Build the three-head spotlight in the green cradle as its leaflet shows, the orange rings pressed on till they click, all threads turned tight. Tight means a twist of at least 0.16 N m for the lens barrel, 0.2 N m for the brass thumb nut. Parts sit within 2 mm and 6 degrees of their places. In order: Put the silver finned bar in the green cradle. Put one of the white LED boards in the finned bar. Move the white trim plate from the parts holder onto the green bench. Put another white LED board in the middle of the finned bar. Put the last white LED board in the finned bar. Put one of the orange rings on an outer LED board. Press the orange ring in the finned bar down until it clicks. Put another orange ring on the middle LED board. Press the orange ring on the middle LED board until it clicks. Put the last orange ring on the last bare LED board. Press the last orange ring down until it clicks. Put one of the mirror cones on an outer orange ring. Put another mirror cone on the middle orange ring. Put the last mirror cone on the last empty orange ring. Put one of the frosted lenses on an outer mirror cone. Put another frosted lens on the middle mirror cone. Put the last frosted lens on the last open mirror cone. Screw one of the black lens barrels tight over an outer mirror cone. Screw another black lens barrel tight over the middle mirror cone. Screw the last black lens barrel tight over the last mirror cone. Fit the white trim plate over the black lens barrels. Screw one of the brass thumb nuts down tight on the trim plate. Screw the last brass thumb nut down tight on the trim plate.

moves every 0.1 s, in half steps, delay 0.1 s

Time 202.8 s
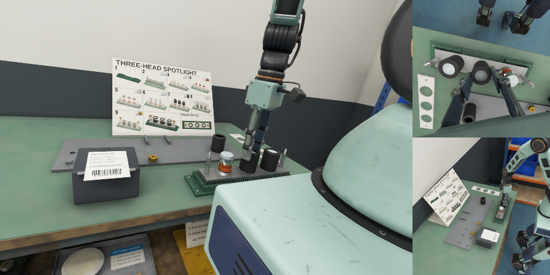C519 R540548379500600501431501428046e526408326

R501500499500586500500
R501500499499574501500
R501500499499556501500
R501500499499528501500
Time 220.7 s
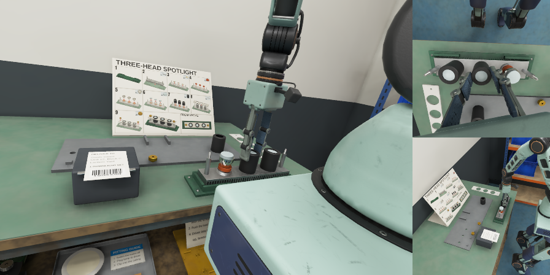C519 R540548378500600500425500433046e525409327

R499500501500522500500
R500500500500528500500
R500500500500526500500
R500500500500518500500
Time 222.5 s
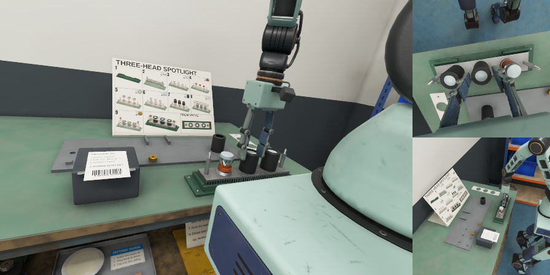C519 R540548379500600500414500449057e523410327

R500458503500496500500
R495456513500476500500
R490470525500456500500
R487486533500440500500
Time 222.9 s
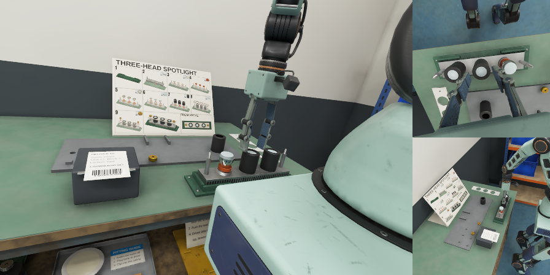C519 R539542380500600500418500443057e526407322

R486496535500434500500
R484500536500432500500
R485500538500432500500
R485500538500430500500
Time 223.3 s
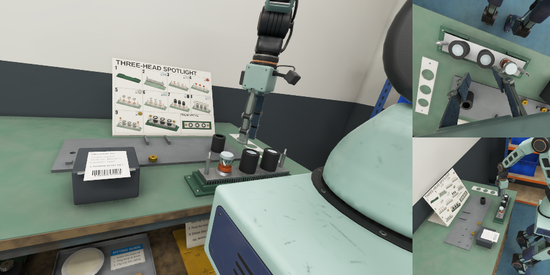C519 R536540387500600500454500411057e527408325

R485500538500430500500
R484500536500432500500
R485500538500432500500
R487500536501432501500
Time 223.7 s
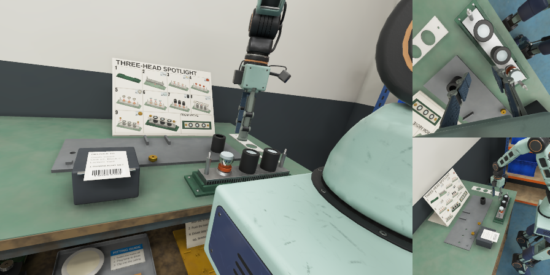C519 R533540395501600500506500400057e528410331

R487502536501430501500
R485500538500430500500
R484500536500432500500
R484500536500430500500
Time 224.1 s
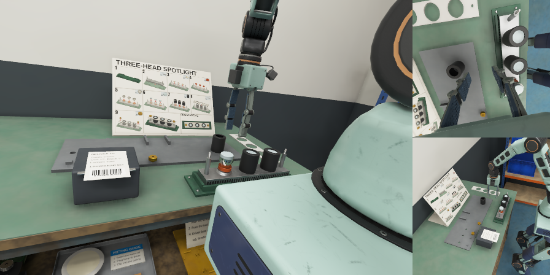C519 R530540402500600500550500414057e529413337

R484500536500430500503
R485500538500432500500
R485500538501432501500
R486500535501432501500
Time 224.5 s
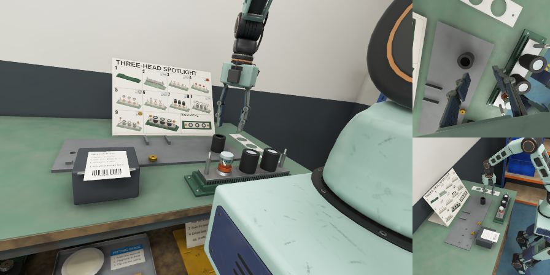C519 R526540410501600500587499451060e531416342

R485500538500432500500
R487506536500434500500
R487514531500442500500
R492524521500462500500
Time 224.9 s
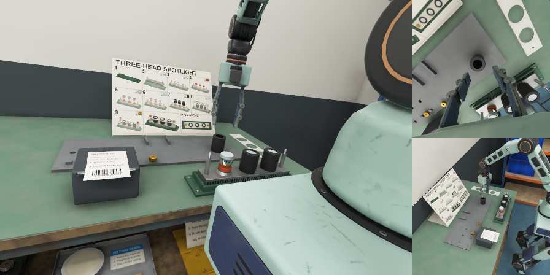C519 R523540419500600500600500508060e534420348

R497532508500484500500
R499524501501496501500
hold
hold
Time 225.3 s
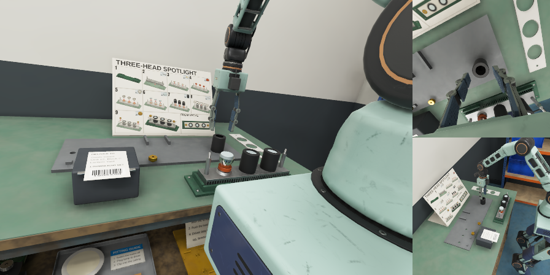C519 R522546422500600500597500525060e534423353

R500500500500500500500
R500504500
R500518500
R499536499
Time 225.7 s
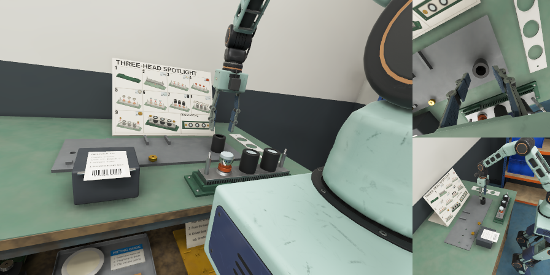C519 R522546422500600500597500525060e534423353

R499542499
R500540500
R500522500
R500508500
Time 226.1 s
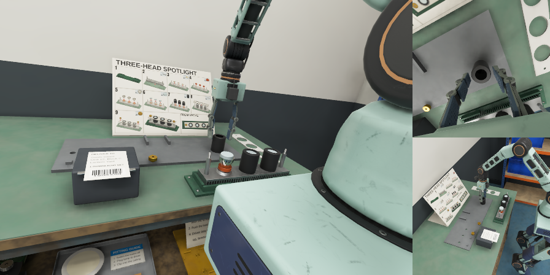C519 R521554422500600500597500525060e533427356

hold
R500500500500500500480
hold
hold
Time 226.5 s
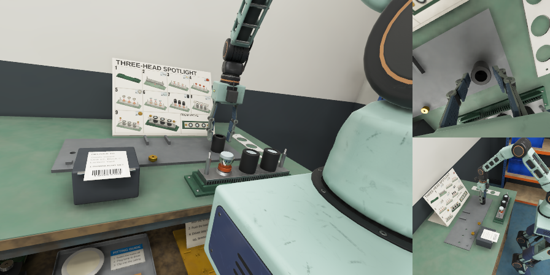C519 R521555422500600500597500525060e533428357

hold
hold
hold
R500500500500500500492
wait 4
R500474500
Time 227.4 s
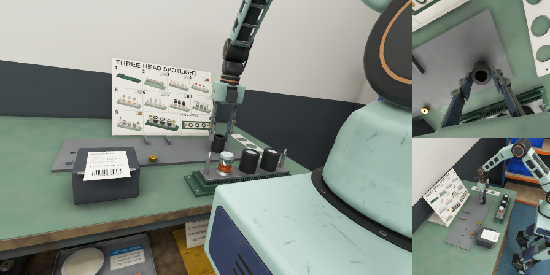C519 R521555422500600500597500525046e533428357

R500444500
R500416500500498500500
R500402497500494500500
R499412484500472500500
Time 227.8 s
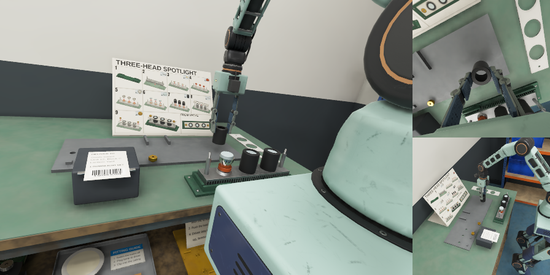C519 R521544422500600501597500526046e534423352

R500436470499448499500
R500470462497430500500
R499492457497418500500
R502500455500414500500
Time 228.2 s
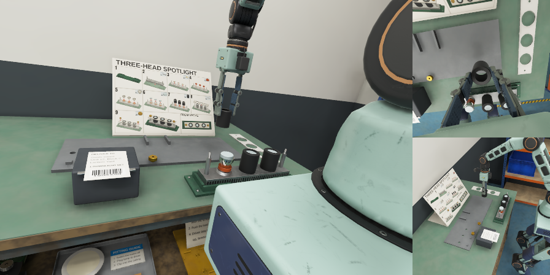C519 R521530418500600501586499551046e539415343

R501500453500414500500
R501500453497414500500
R499500455497414500500
R499500455499414501500
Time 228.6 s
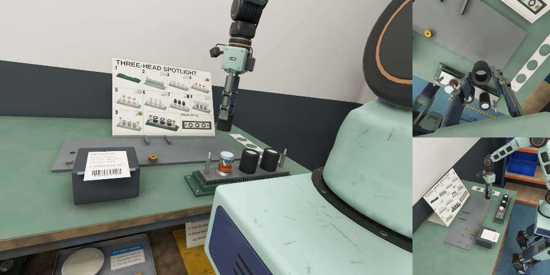C519 R522530406500600501529500596046e544410337

R501498453500414500500
R501498453499416499500
R501500453499416499500
R501500453499414501500
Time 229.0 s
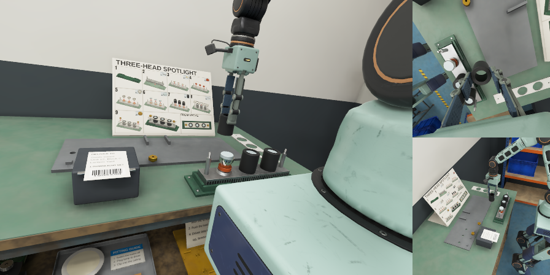C519 R522530396500600501465500594046e548407331

R501500456499414501500
R501500456499414501500
R501500453499414499500
R501498453500414500500
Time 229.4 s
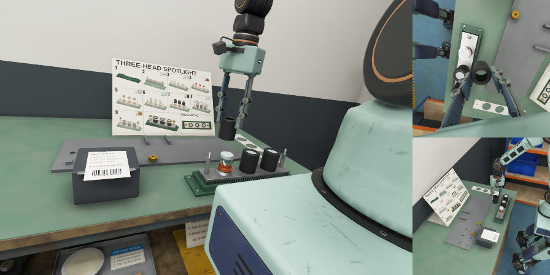C519 R522530386500600500415500552046e551404325

R501500453500414500500
R501500453497414500500
R501500456497418500500
R500506467499438501500e511496485
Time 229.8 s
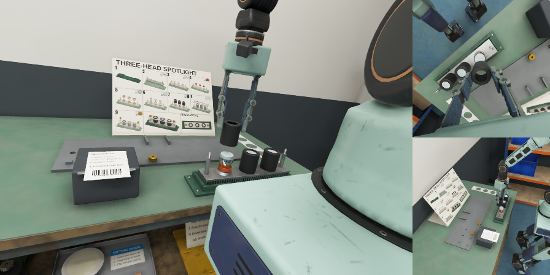C519 R523530377500600501400500498046e552401317

R500512479500460500500e528502504
R500508492500482500500e526504511
R500502497
hold
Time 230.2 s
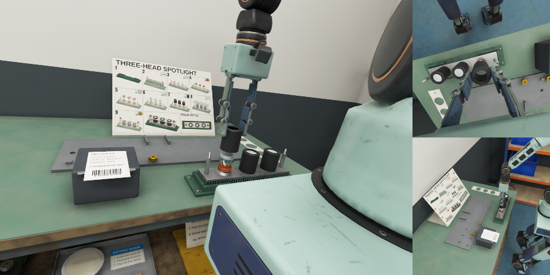C519 R523532371500600500409500457046e556401316

R500500500500500500500
hold
R499504501
R499510501
R500512500
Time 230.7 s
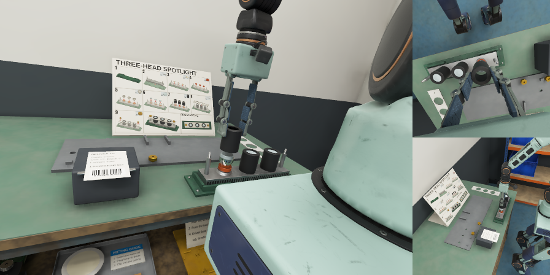C519 R523532371500600500410500457046e556401317

R500510500500500503500
R500510500
R500512500
R499512501
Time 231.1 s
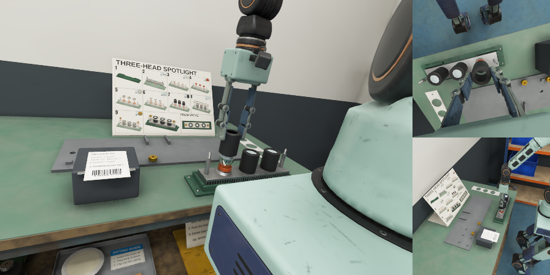C519 R523534371499600500410499457046e557402319

R500510500
R500510500
R500510500
R500512500
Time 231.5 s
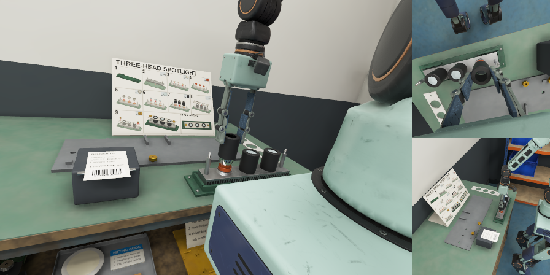C519 R522537371499600500410499457046e557403322

R500512500
R500510500
R500510500
R500512500
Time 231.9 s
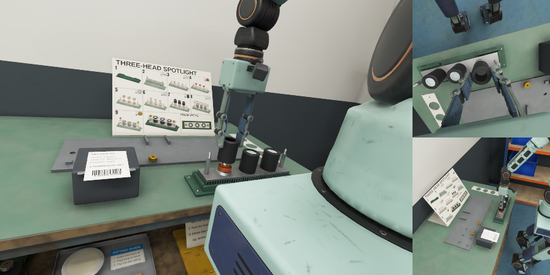C519 R522540371499600500410499457046e558404324

R500512500
R500510500
R499510499
R500510500
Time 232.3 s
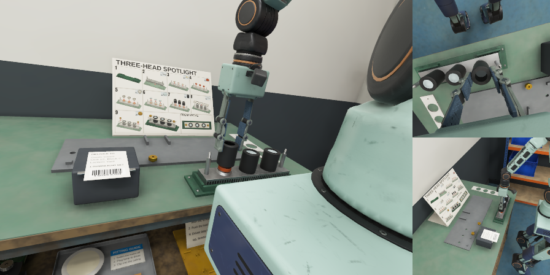C519 R522542371499600500410499457046e558405327

R500510500
R500510500
R500510500
R500510500
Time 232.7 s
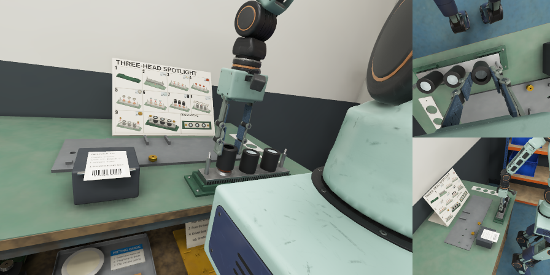C519 R522544371499600500410499457046e558406329

R500512500
R500512500
R500510500
R500510500
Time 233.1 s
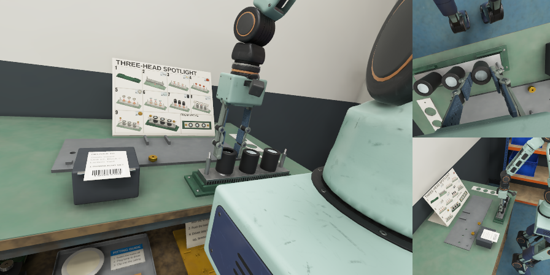C519 R523547371499600500410499457046e558407331

R500500500
hold
hold
hold
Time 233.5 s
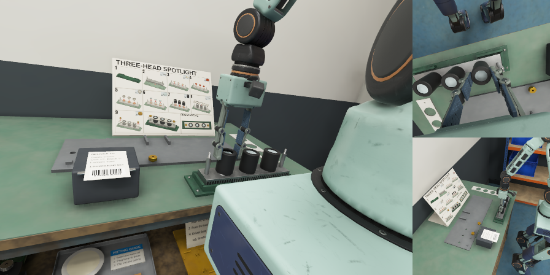C519 R523548371499600500410499457046e557407331

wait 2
R499498501500508500500
R499498501500532500500
R499498501500556500500
R499498501500576500500
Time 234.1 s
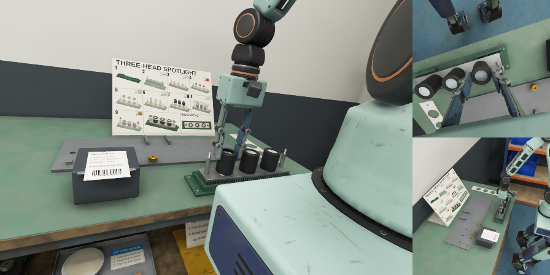C519 R523548371499600500406499467046e557407331

R499498501500588500500
R499498501500590500500
R499498501499592501500
R499498501499592501500
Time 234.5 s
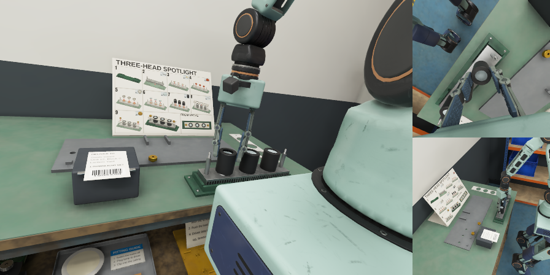C519 R523548371499600501402499520046e552406329

R497498500500590500500
R497498500500590500500
R499498501500590500500
R499500501499590501500
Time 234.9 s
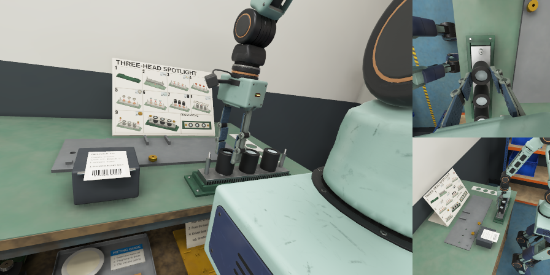C519 R523548371499600501444499583046e548405328

R499500501499592501500
R499500501500592500500
R499500501499592499500
R499500501499590501500
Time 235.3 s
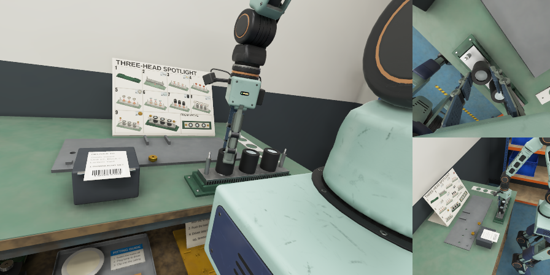C519 R523548371499600501511499599046e544405326

R499500501499590501500
R500500503500590500500
R500500503500592500500
R500500503500592500500
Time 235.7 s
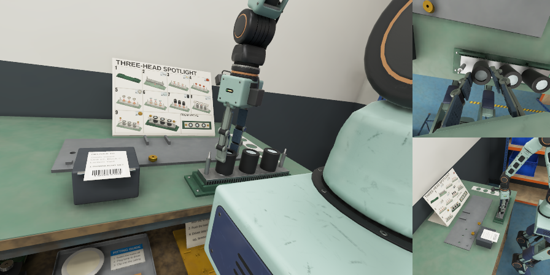C519 R523548371500600500571500570046e540405325

R500500503500592500500
R500498503500590500500
R500498503500590500500
R501498501500592500500
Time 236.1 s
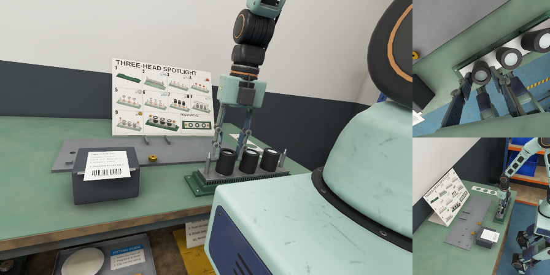C519 R522548370500600500599500517046e537405324

R501498501501592501500
R501498501501592501500
R501498501500590500500
R501498501500590500500
